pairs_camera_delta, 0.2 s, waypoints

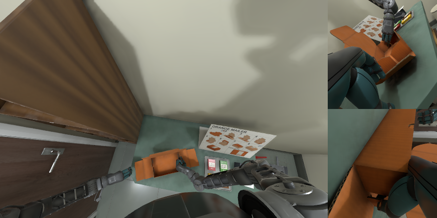R 126 397 877, -4 -52 85, -100 5 -1, 0, tips 10 37 123, 17 48 124, 6 45 62, -11 43 55. L -272 464 796, 31 9 95, -91 33 26, 51, tips 15 -15 124, 21 -81 125, 4 -82 125, -12 -83 122. Base. Head -12 69. Camera 1809, 0 -36 -93

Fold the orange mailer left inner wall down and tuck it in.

R: position x=+2 y=+2 z=+10 rotation rx=+1.0 ry=+0.6 rz=-0.3 grip=+1 thumb thumb_x=+10 thumb_y=+41 thumb_z=-24 index index_x=+8 index_y=-36 index_z=-27 middle middle_x=+1 middle_y=+0 middle_z=+0 ring ring_x=+0 ring_y=+0 ring_z=+0 | L: position x=-3 y=+2 z=+4 rotation rx=+0.4 ry=+0.0 rz=+0.0 grip=+4 thumb thumb_x=+0 thumb_y=+3 thumb_z=+0 index index_x=+0 index_y=+0 index_z=+0 middle middle_x=+0 middle_y=+0 middle_z=+0 ring ring_x=+0 ring_y=+0 ring_z=+0
